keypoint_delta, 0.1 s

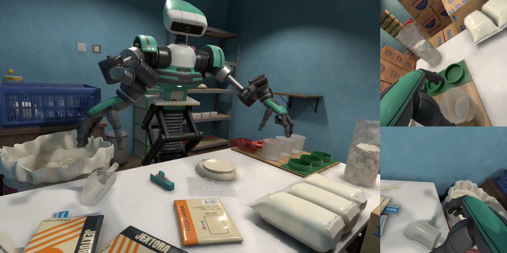R -227 196 580, 0 99 -17, -100 0 2, 90, tips 15 -6 125, 21 100 125, 4 99 125, -12 100 122, -28 100 105. L 364 206 915, 0 100 0, -77 0 64, 96, tips 15 12 123, 23 -106 124, 6 -106 125, -10 -40 66, -21 -39 60. Base. Camera 1083, 1 22 97, 100 -7 0

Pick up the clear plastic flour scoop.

R499529498494499493503499502t500501499i500500500m500500500r500500500l500499500 L500500500t500500500i500500500m500500500r500500500l500500500 B500500500
